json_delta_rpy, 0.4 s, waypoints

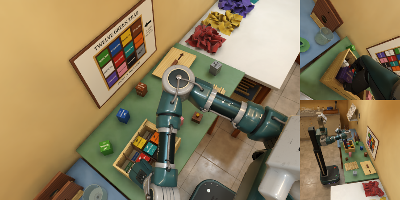R 380 109 115, 3 -30 -95, 100 3 2, 26, tips 15 18 124, 15 73 126, 6 45 63, -10 42 56, -22 42 51. Base. Camera 220 189 887, 36 -39 -85, -82 -57 -9

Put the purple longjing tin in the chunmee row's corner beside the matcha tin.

{"arm": {"position": {"x": 0.1, "y": 0.7, "z": -11.8}, "rotation": {"roll": 0.0, "pitch": -0.1, "yaw": 0.0}, "grip": 0.31, "thumb": {"thumb_x": -0.1, "thumb_y": -3.1, "thumb_z": 0.2}, "index": {"index_x": -0.2, "index_y": 3.0, "index_z": 0.3}, "middle": {"middle_x": 0.0, "middle_y": 0.1, "middle_z": 0.0}, "ring": {"ring_x": 0.0, "ring_y": -1.0, "ring_z": 0.0}, "little": {"little_x": 0.6, "little_y": 0.1, "little_z": 0.6}}, "base": {"forward": -0.1, "left": -0.2, "turn_left": 0.0}}
